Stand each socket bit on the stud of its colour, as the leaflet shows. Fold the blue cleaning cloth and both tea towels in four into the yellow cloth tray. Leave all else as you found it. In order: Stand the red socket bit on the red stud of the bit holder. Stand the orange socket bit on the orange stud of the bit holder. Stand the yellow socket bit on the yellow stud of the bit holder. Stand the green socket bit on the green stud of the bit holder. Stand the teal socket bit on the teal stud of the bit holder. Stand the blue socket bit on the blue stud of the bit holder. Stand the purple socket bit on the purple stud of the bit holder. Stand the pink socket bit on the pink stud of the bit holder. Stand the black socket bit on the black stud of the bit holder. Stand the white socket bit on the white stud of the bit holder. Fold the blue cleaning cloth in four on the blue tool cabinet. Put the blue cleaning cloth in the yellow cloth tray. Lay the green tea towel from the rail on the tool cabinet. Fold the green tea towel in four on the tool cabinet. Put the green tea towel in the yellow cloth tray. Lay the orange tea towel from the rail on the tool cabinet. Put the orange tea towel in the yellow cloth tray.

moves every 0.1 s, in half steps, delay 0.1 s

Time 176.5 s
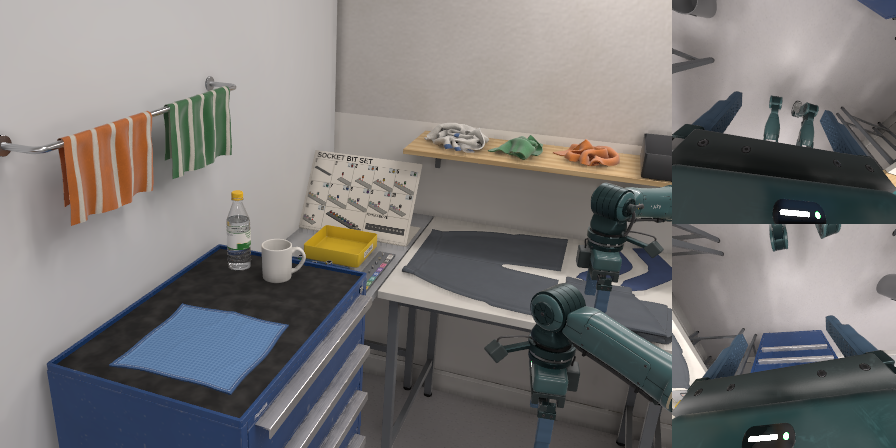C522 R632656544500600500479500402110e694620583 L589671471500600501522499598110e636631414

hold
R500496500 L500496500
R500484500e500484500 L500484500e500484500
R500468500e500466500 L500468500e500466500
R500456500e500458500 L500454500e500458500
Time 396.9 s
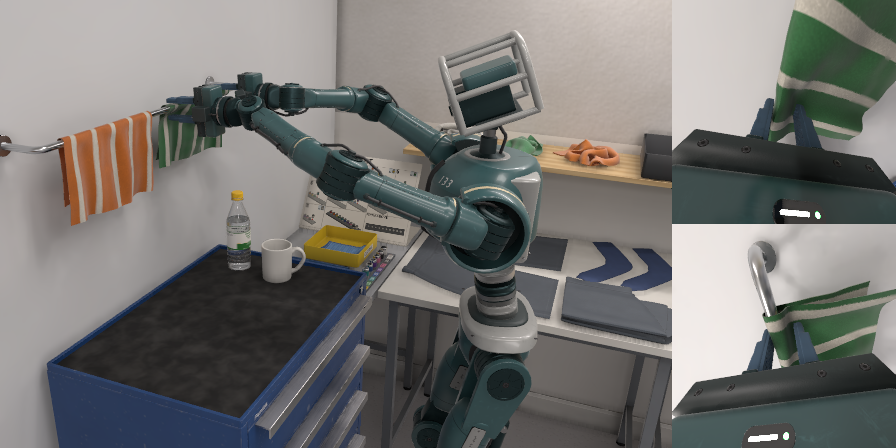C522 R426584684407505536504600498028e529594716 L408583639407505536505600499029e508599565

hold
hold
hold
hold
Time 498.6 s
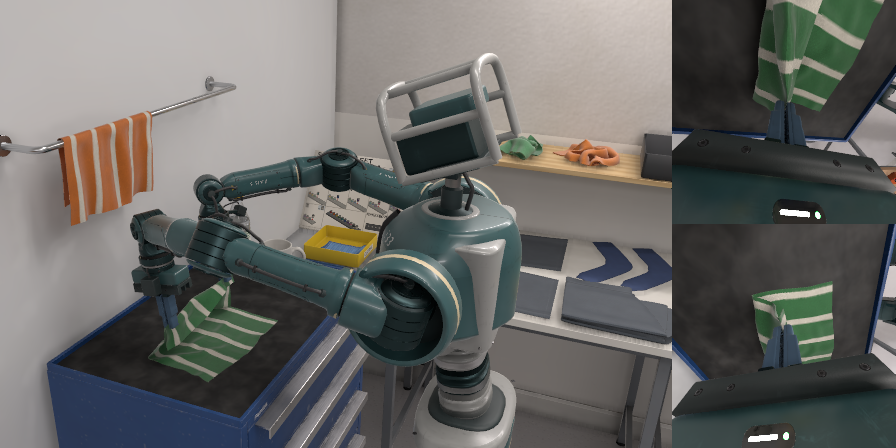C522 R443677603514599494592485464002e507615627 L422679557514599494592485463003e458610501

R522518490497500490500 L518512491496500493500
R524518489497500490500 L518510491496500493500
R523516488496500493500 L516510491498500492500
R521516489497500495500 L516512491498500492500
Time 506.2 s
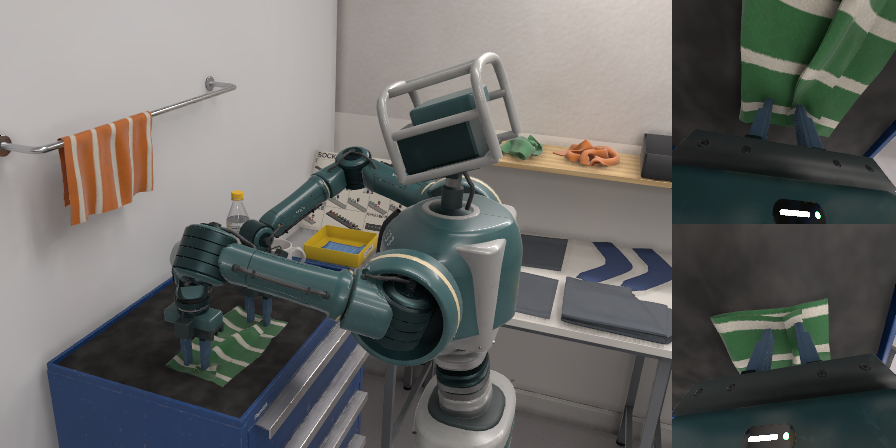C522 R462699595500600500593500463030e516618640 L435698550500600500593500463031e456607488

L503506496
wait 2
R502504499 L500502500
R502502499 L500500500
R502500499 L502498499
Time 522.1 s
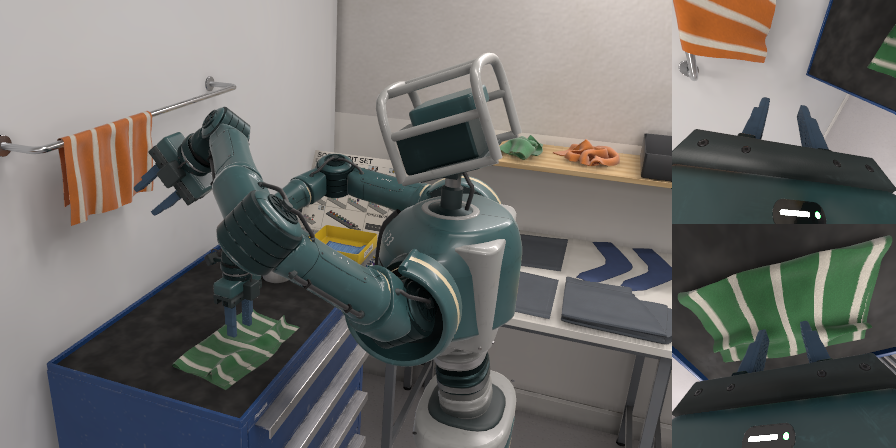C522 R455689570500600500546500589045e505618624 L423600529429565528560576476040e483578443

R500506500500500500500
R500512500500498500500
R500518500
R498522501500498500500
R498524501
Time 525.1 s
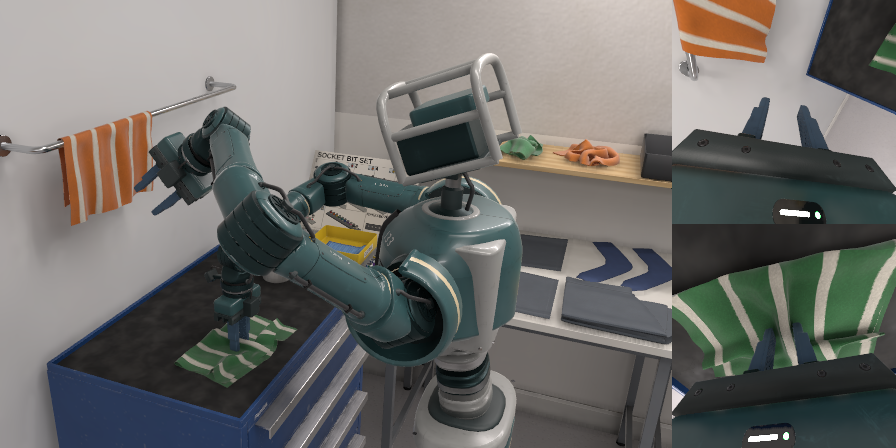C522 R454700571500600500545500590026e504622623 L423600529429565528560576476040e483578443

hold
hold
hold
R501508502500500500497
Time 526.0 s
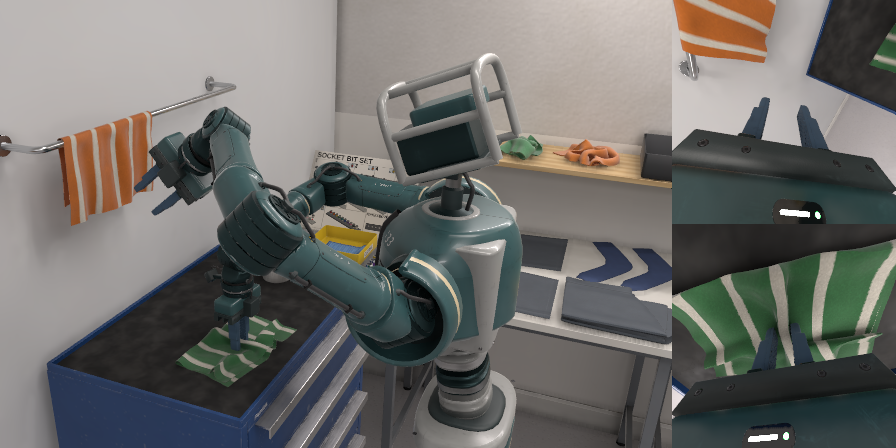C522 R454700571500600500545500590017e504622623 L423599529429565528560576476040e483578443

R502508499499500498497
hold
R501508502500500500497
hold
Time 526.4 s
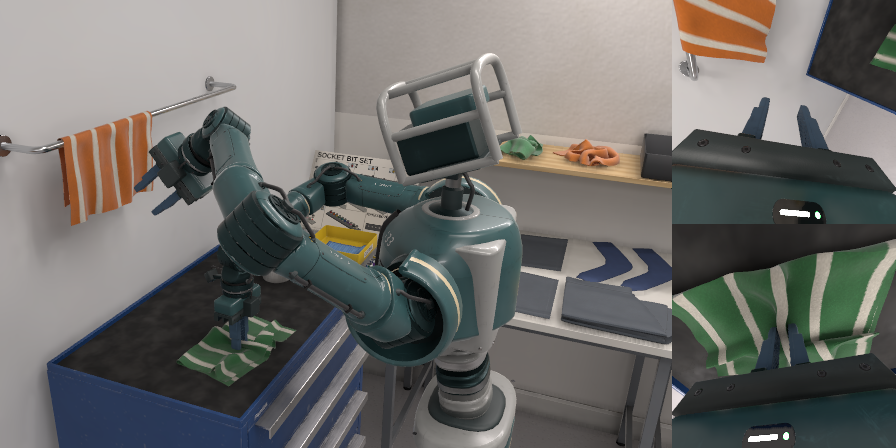C522 R454700571500600500545500589012e504622623 L423600529429565528560576476040e483578443

hold
hold
R502508499501500497497
R502508499501500497497
R502508499500498500497
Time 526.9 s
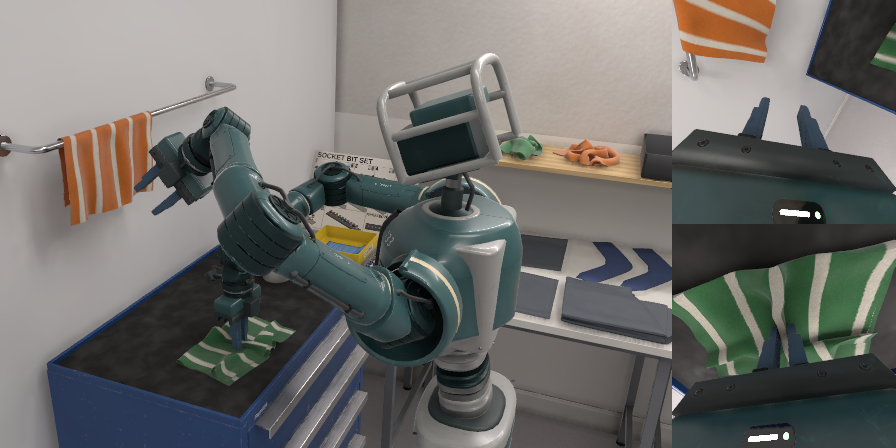C522 R454700571500600500545500589011e504622622 L423599529429565528560576476040e483578443

hold
R501508502499500498494
R501508502499500498494
hold
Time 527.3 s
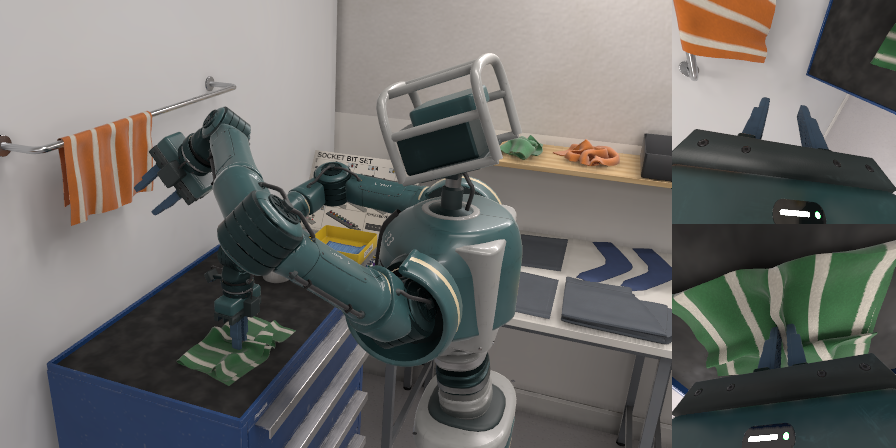C522 R454700571500600500544500590009e504622623 L423599529429565528560576476040e483578443

hold
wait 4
R502504499500500500510
R502502499500500500509
R500500500
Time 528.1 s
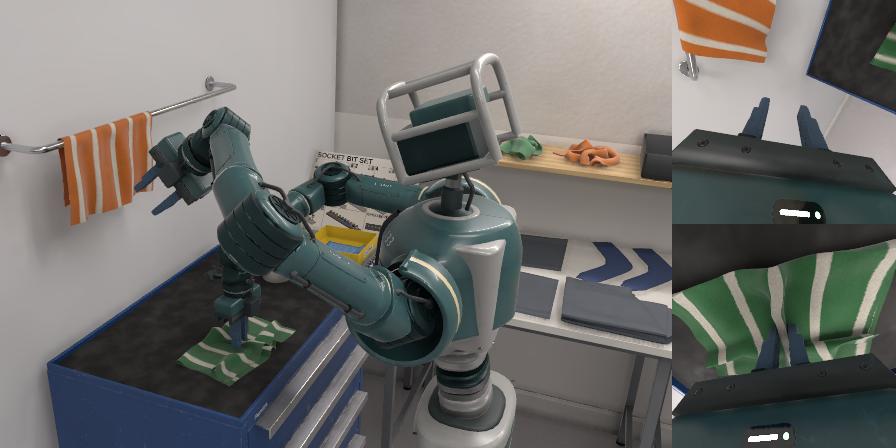C522 R455700570500600500544500590017e504622623 L423600529429565528560576476040e483578443

R499498498500500500507
R498498496
R497498495
hold
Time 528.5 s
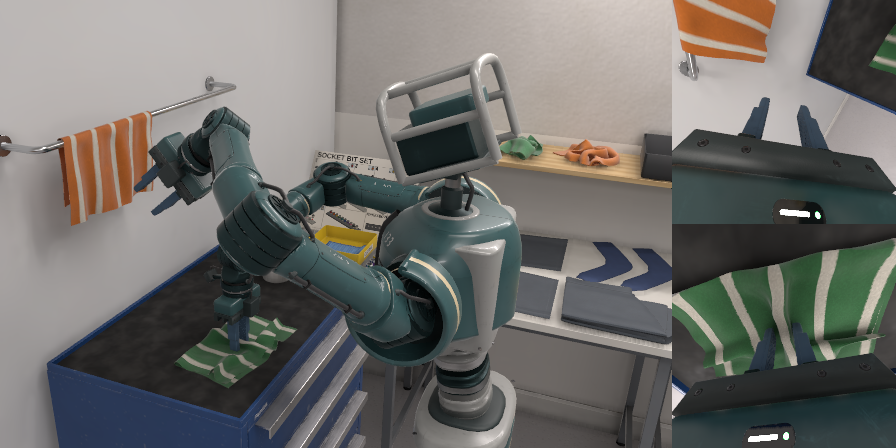C522 R454699570500600500544500590025e504622622 L423600529429565528560576476040e483579443

R498500496
R499502498
R499506498
R500508500
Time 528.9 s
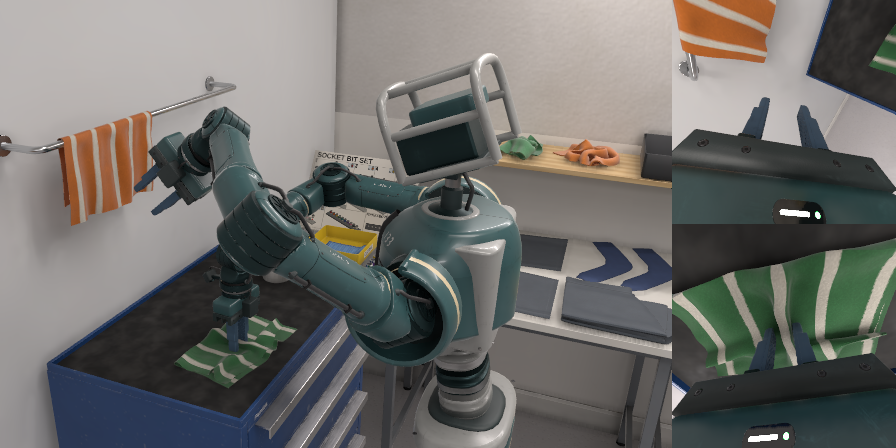C522 R454699569500600500544500590025e503622622 L423600529429565528560576476040e483578443

hold
R500508500
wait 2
R500504500
R502500499
R500496500
R500494500
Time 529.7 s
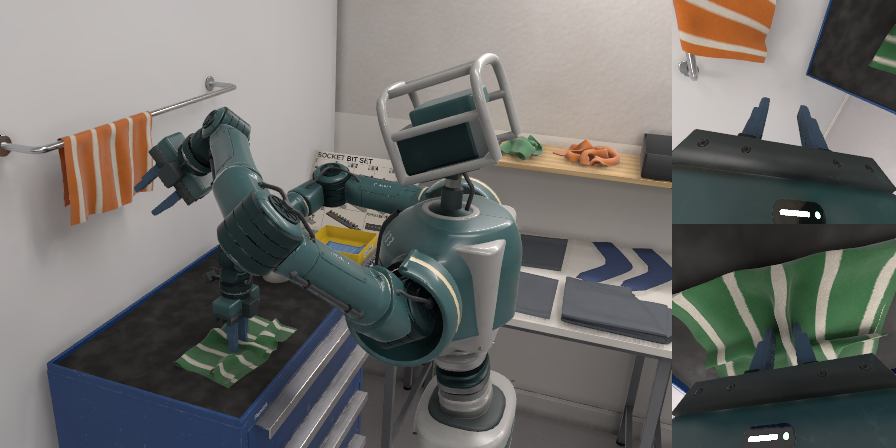C522 R454699569500600500544500590025e503622622 L423600529429565528560576476040e483579443

R498494496
R497498495
R498504496
R499508498
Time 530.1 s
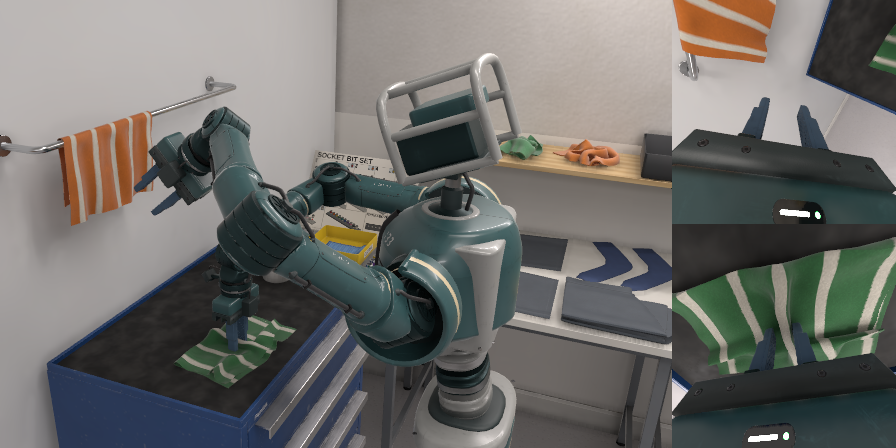C522 R454698569500600500544500590025e503622621 L423600529429565528560576476040e483578443

R500508500
R500508500
R500508500
hold
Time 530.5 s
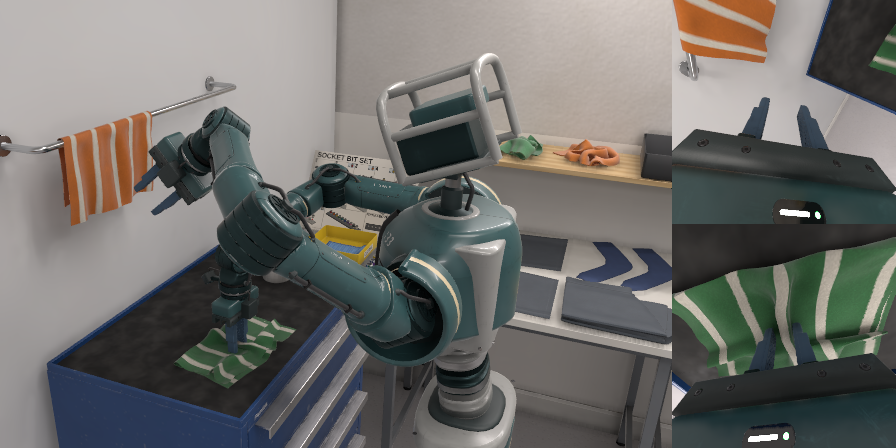C522 R454700569500600500544500590025e503623621 L423599529429565528560576476040e483578443

hold
R500508500499500498497
hold
hold
R500508500500500500497
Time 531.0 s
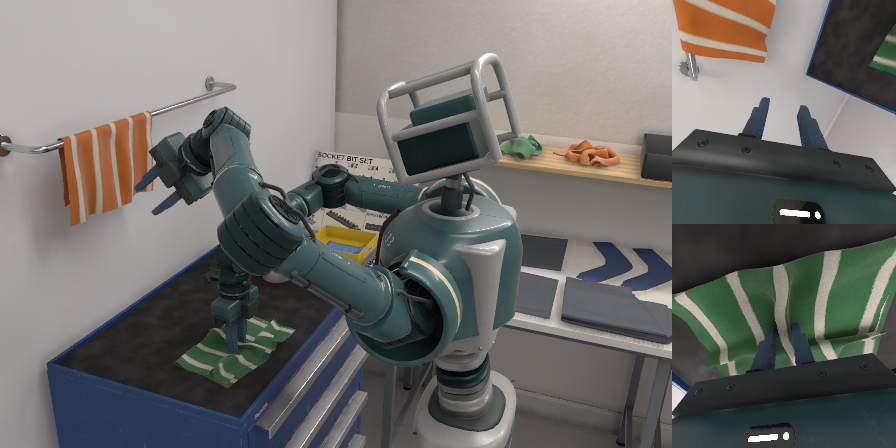C522 R453700569500600500544500590022e503623621 L423600529429565528560576476040e483578443

hold
hold
R501508502500500500497
hold
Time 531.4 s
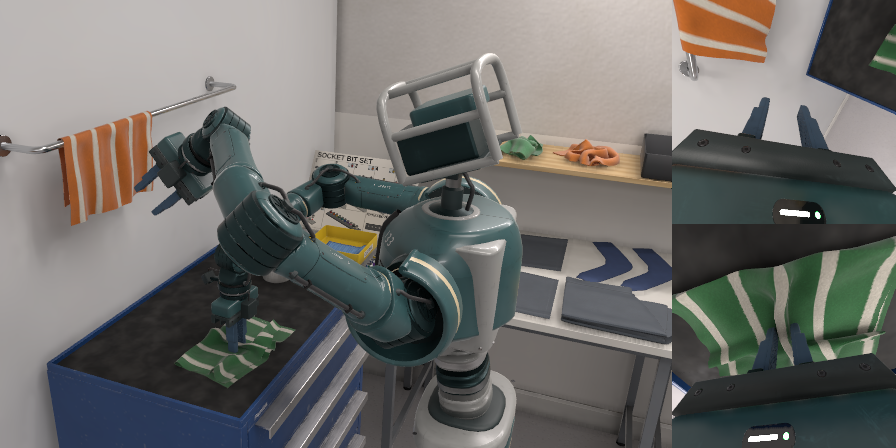C522 R453700568500600500544500590019e503623621 L423600529429565528560576476040e483578443

hold
hold
R502508499499500498497
R502508499499500498496
hold
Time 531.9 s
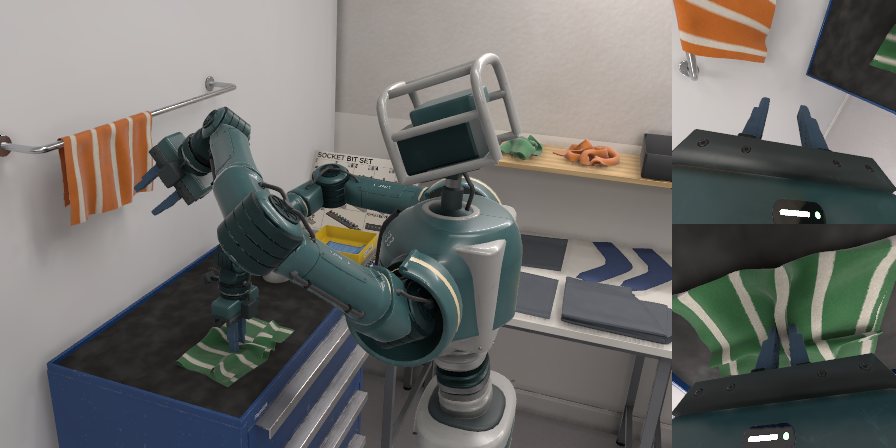C522 R453700569500600500544500590014e503623621 L423600529429565528560576476040e483578443

hold
R500508500500500500497
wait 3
R502508499500500500497
R502508499500500500497
R501508502499500498497
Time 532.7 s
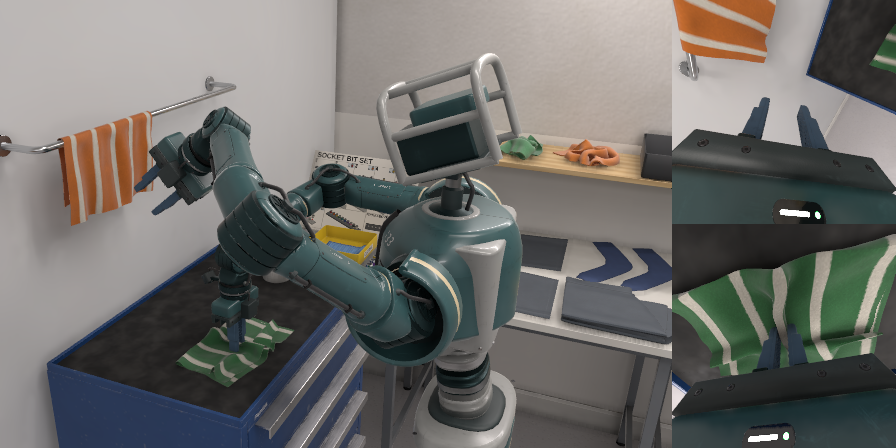C522 R453700568500600500544500590011e503623621 L423600529429565528560576476040e483578443

hold
R500508500500500500494
R500508500500500500494
R502508499500500500495
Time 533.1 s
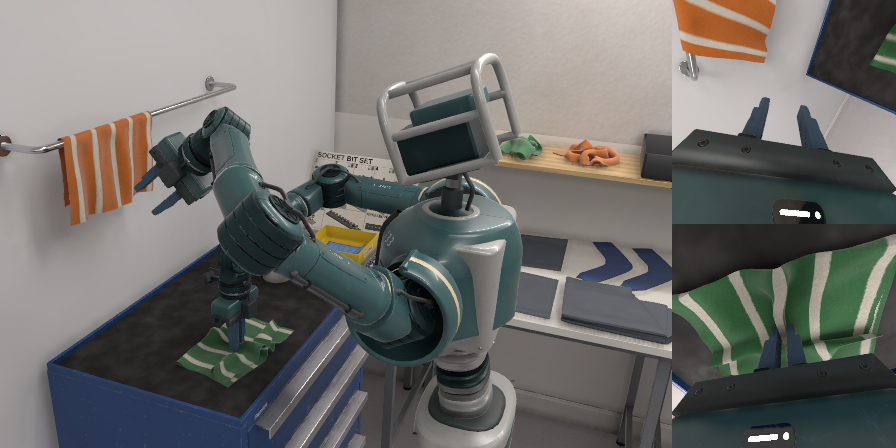C522 R453700569500600500544500590009e503623621 L423599529429565528560576476040e483578443

R502508499500500500495
R500508500501500497495
hold
R502508499500500500500
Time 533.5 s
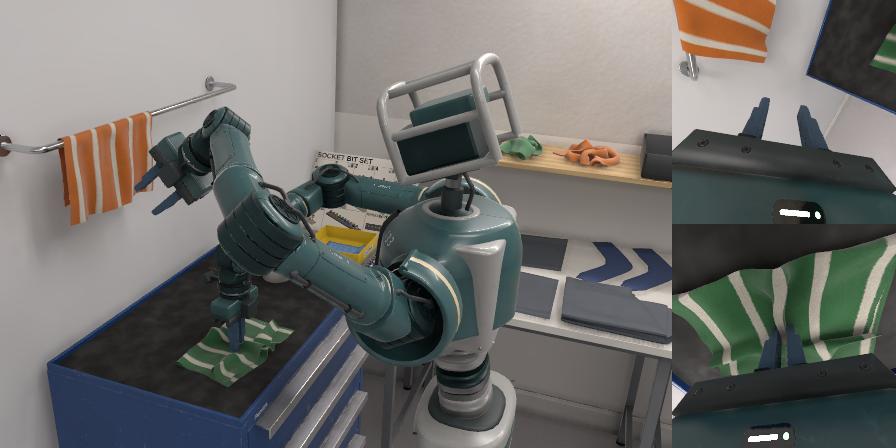C522 R453699569500600500544500590009e503623620 L423599529429565528560576476040e483578443

hold
hold
R500504500
R500500500
hold
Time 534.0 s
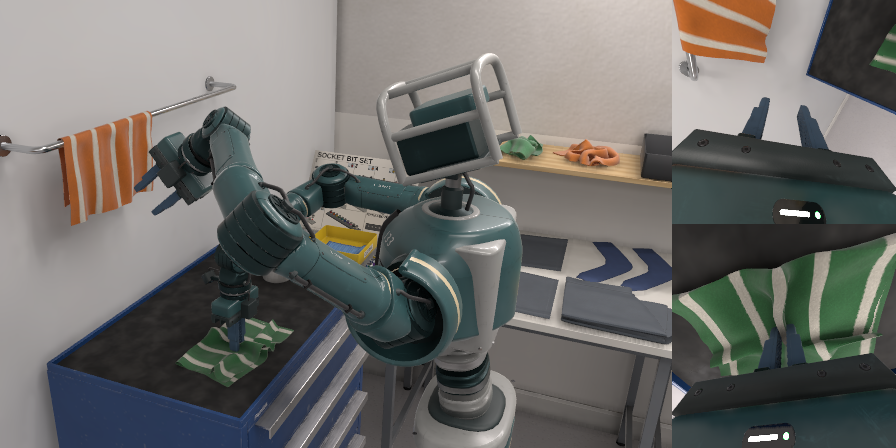C522 R453699569500600500544500590009e503623621 L423600529429565528560576476040e483578443

hold
hold
R503500501
R503496501
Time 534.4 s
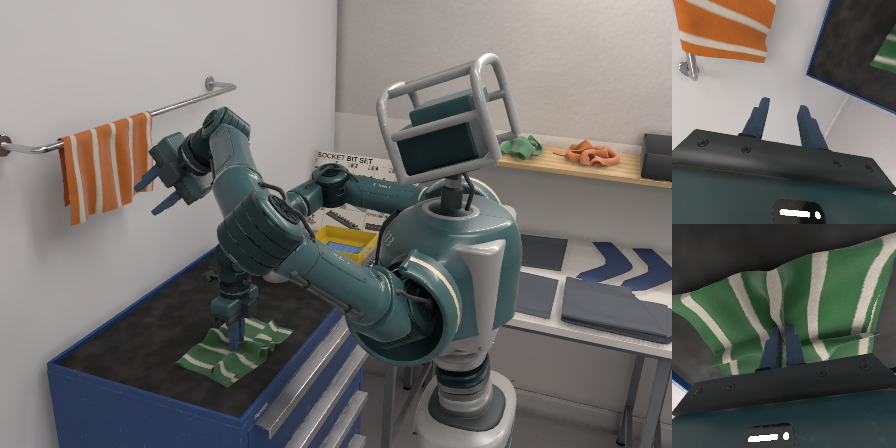C522 R453699569500600500544500590007e503623621 L423600529429565528560576476040e483578443

R500490500
R500484500
R500482500
R500482500
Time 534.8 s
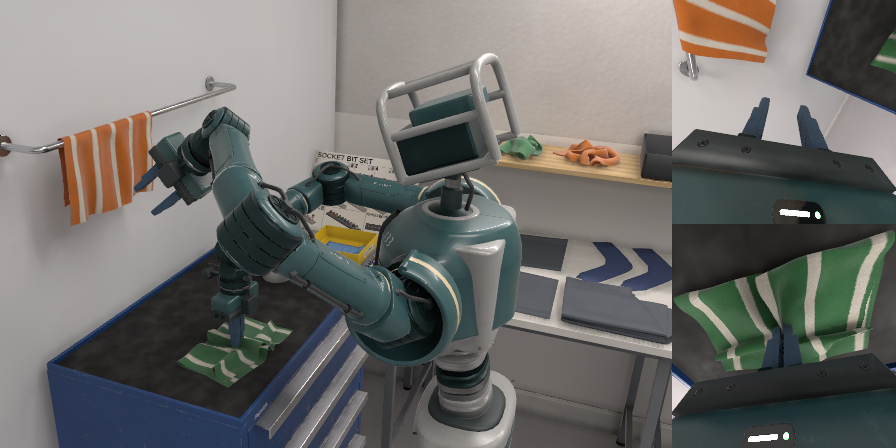C522 R454696568500600500544500590003e503621621 L423600529429565528560576476040e483578443

R500484500
R500488500500500500490
R500494500
hold
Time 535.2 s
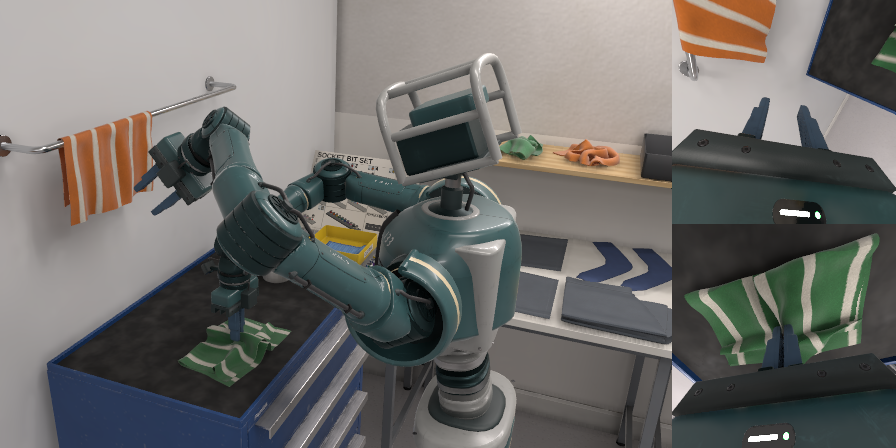C522 R454693569500600500544500590003e503620621 L423600529429565528560576476040e483578443

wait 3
R500494500
R500488500
R500482500
R500478500
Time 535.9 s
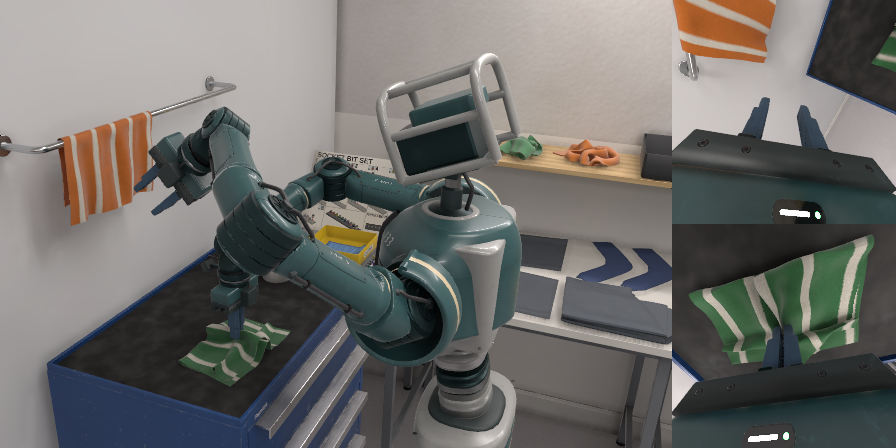C522 R453692569500600500544500590003e503619621 L423600529429565528560576476040e483578443

R500476500
R500474500
R500474500
R500476500
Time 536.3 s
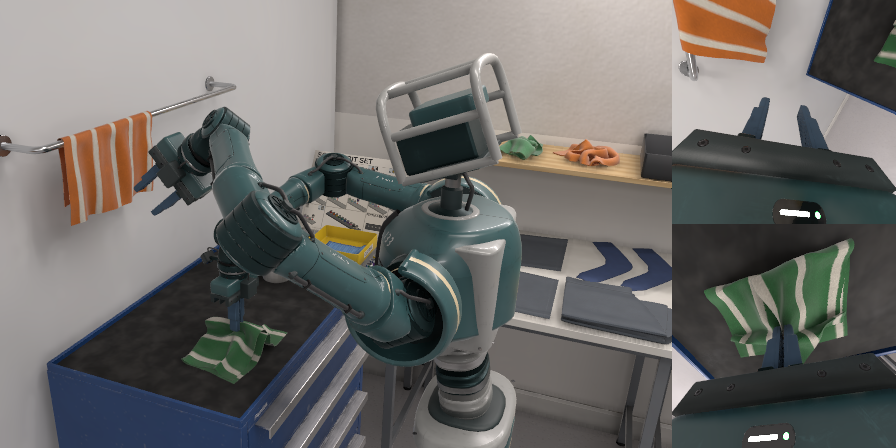C522 R454687569500600500544500590003e504616622 L423600529429565528560576476040e483578443

R500482500
R500486500
R500492500
hold
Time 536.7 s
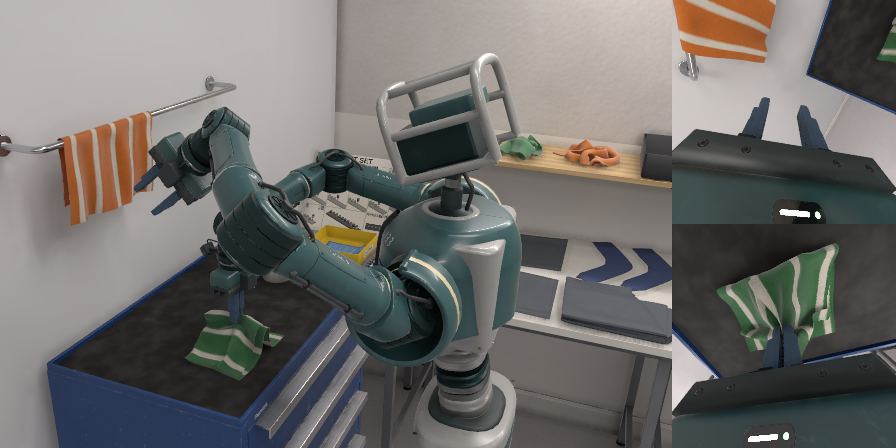C522 R454682569500600500544500590003e504614622 L423600529429565528560576476040e483578443

hold
R500492500
R500482500
R500470500
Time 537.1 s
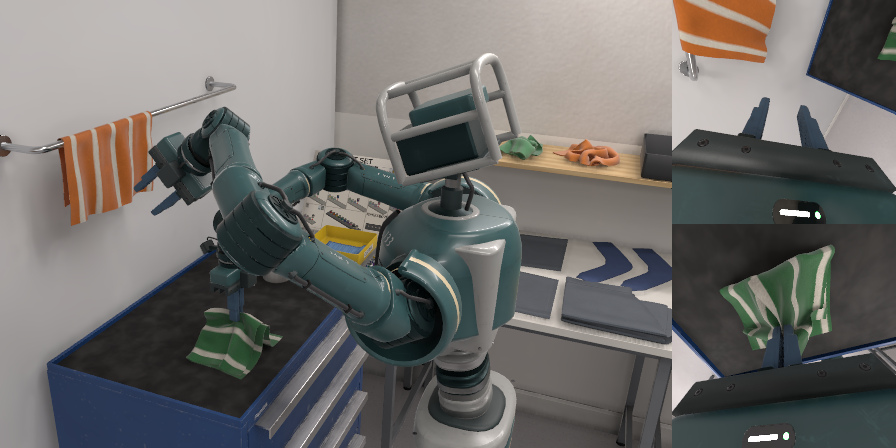C522 R454681569500600500544500590003e504614622 L423600529429565528560576476040e483578443

R500464500
R500462500
R500462500
R500462500
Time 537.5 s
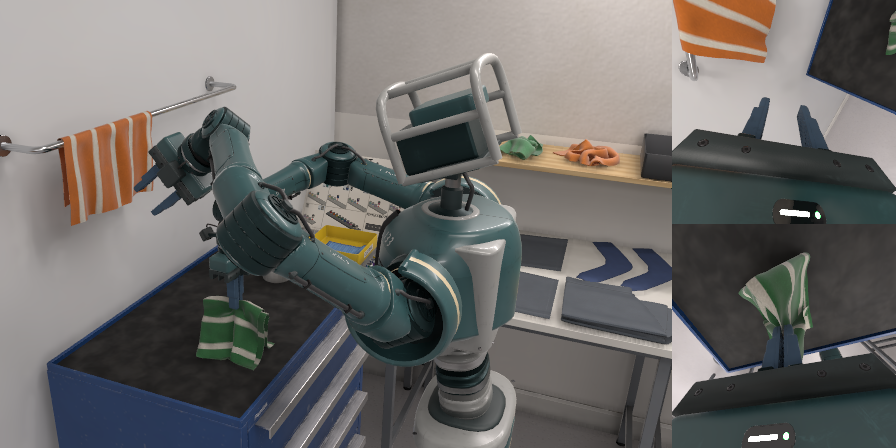C522 R454673568500600500545500590003e505610622 L423600529429565528560576476040e483578443

R501460502
R501460502
R504462503
R506464506500498500500
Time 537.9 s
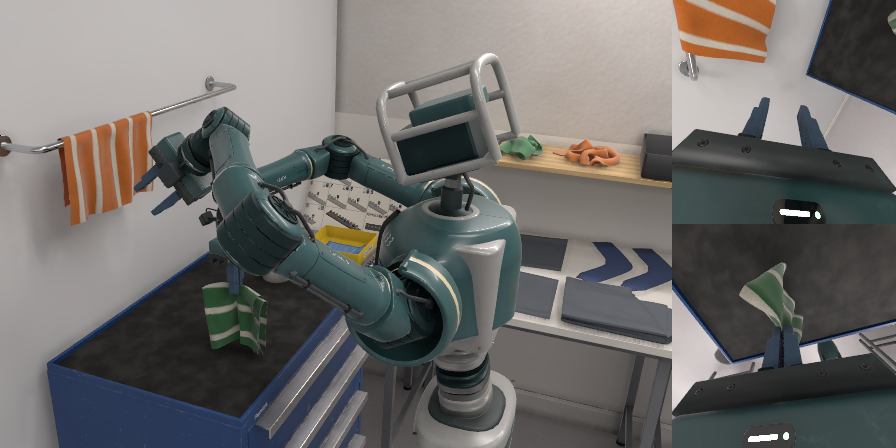C522 R454664569500600500544500590003e506606622 L423600529429565528560576476040e483578443

R507464510
R508464511
R508464511502498499500
R508464511
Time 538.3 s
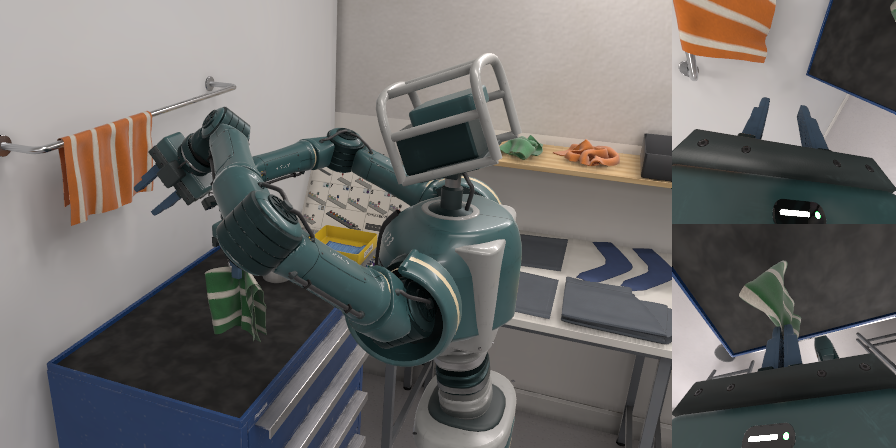C522 R456656571500600500544500590003e509602623 L423600529429565528560576476040e483578443

R508464511500498500500
R509466513
R510466515500498500500
R513468516
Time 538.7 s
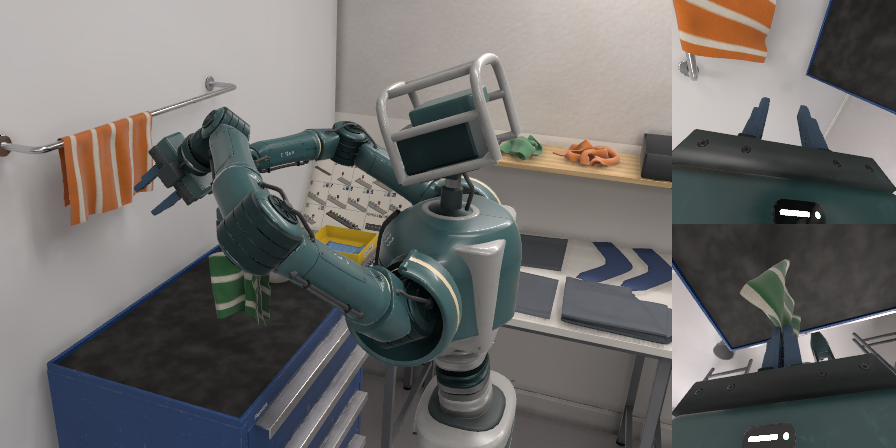C522 R457648574500600500542500591003e511599625 L423600529429565528560576476040e483578443

R516472517499498498500
R518474520499496498500
R519476524e521484518
R520478525502498499500
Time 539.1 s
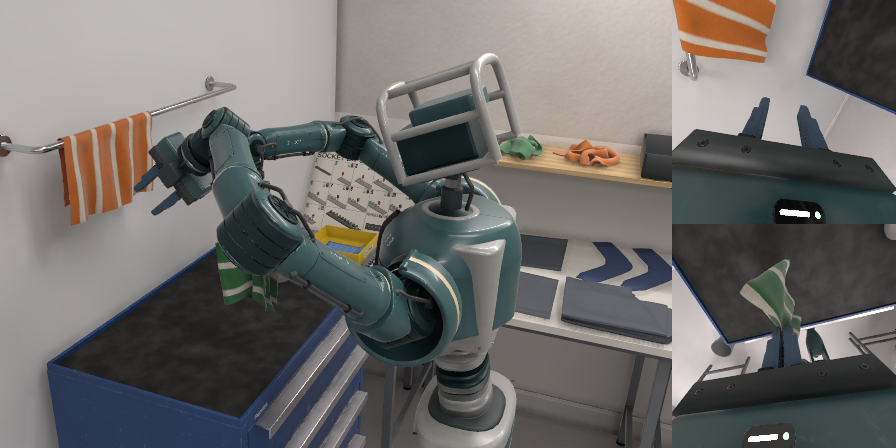C522 R461642578500600499540500592003e514596628 L423600529429565528560576476040e483579443

R520478525
R521478523500496500500
R521478523
R522478524500498500500
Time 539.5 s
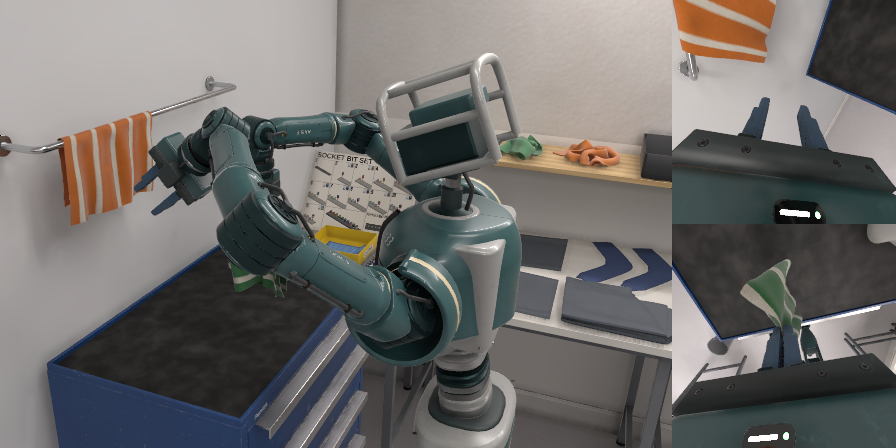C522 R466637583500600500538500592003e519593633 L423600529429565528560576476040e483578443

R520480525500498500500
R515484519
R512488514502498499500
R506492506
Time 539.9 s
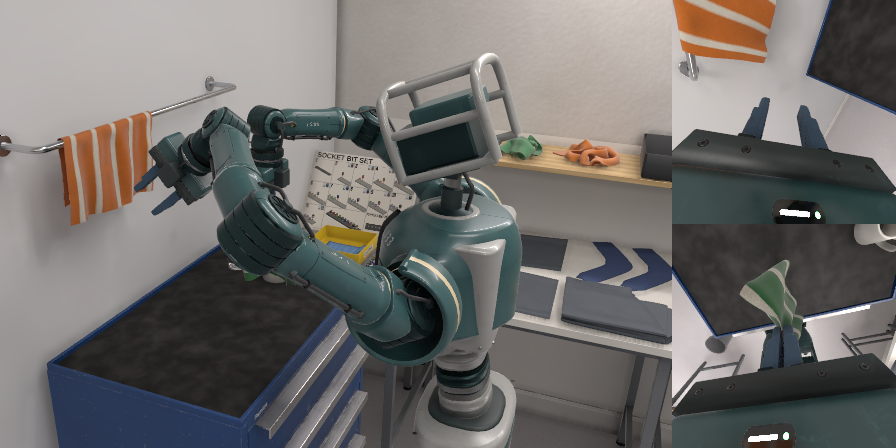C522 R470633588500600500537500593003e524592637 L423600529429565528560576476040e483578443

R501498502
hold
hold
R500500500
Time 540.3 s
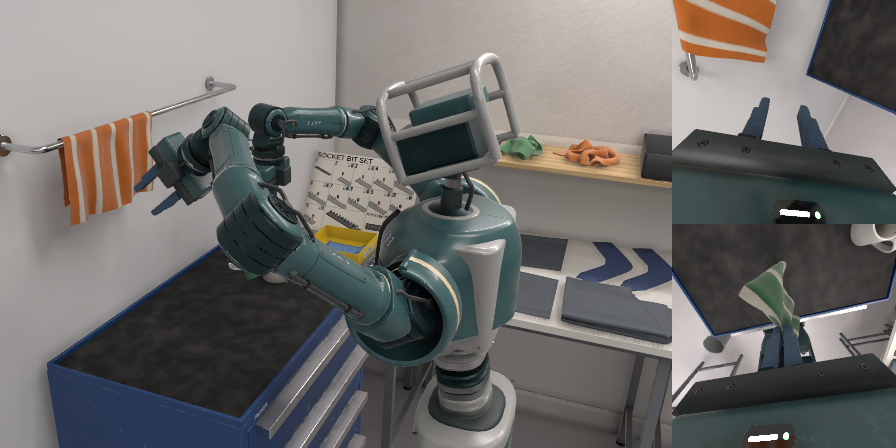C522 R470632588500600501537499593003e525592637 L423600529429565528560576476040e483578443

hold
hold
hold
hold
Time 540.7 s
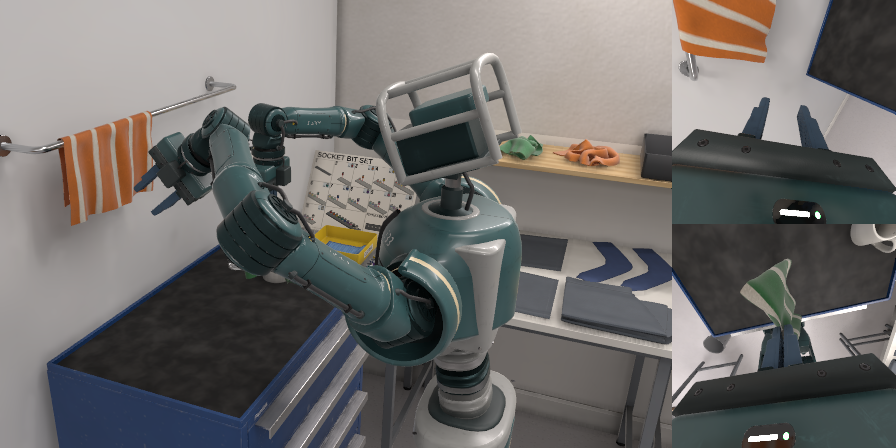C522 R470632588500600501537499593003e525592637 L423600529429565528560576476040e483578443

hold
hold
hold
hold
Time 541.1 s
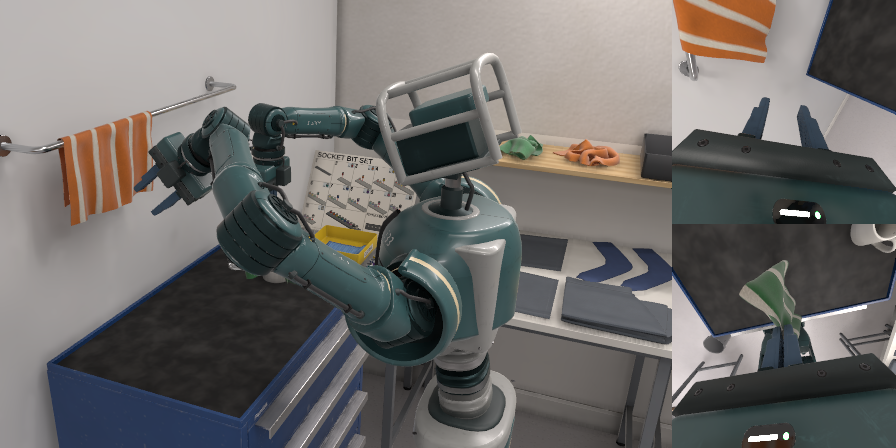C522 R470632588500600501537499593003e525592637 L423600529429565528560576476040e483578443

hold
hold
hold
hold
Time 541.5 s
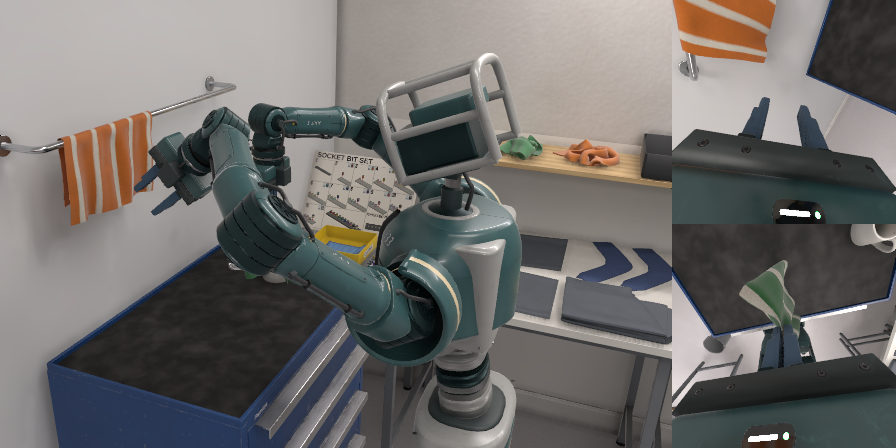C522 R470632588500600501537499593003e525592637 L423600529429565528560576476040e483578443

hold
B500499501
B499496502
R500500500498500501500 L500500500 B499492503
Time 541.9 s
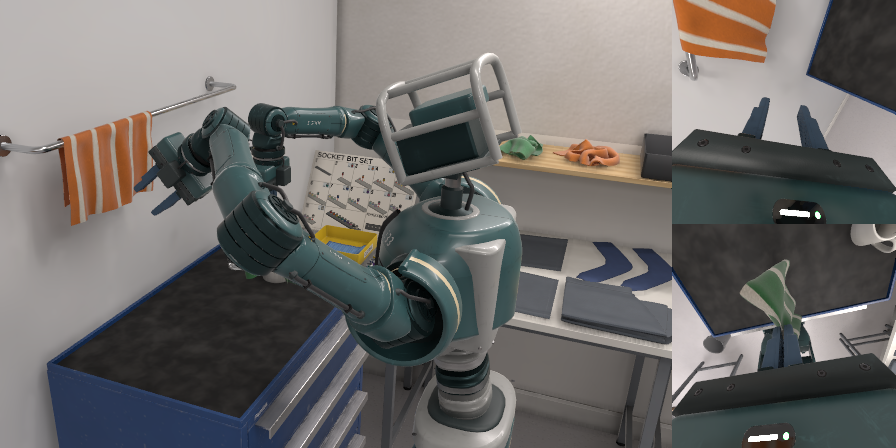C522 R470632588500600501537499593003e525592637 L423600529429565528560576476040e483578443

B498489504
B498486506
B498483507
B497479508
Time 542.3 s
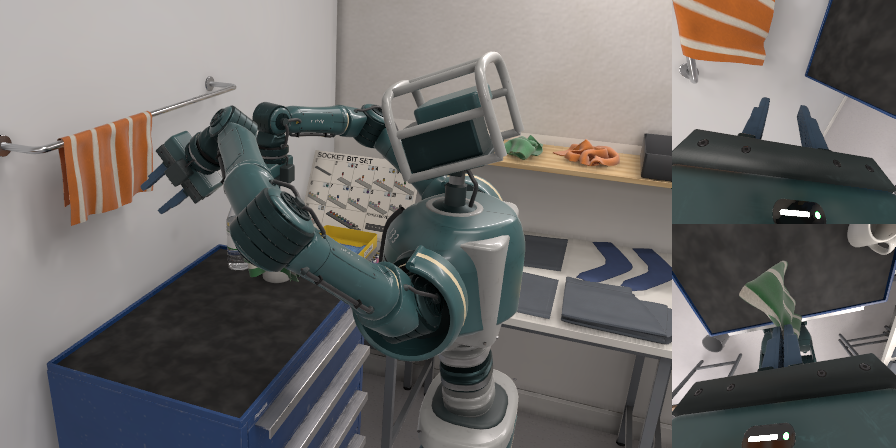C522 R472632592500600500535500594003e526592641 L426600532429565527561576477040e486578446

B496477509
B496475511
B496472512
B496469513
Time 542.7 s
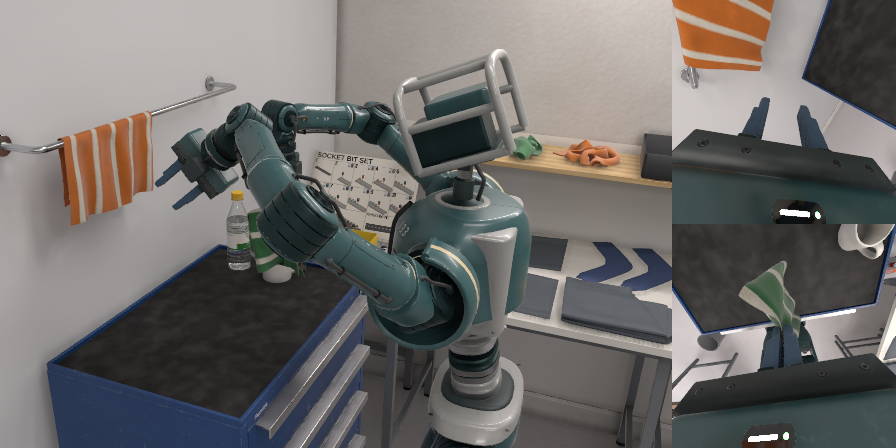C522 R476632598500600500533500595003e527592649 L431600537428565525561576479040e494578453

B496467513
B496466513
B495465514
B495464515
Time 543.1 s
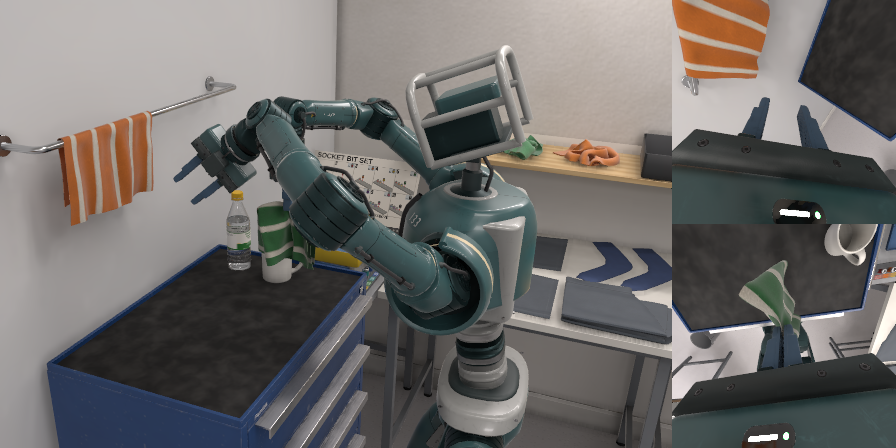C522 R480632608500600500529500596003e529592660 L438600545427565522562576481040e504578463

B495463516
B495462516
B494462516
B494461516
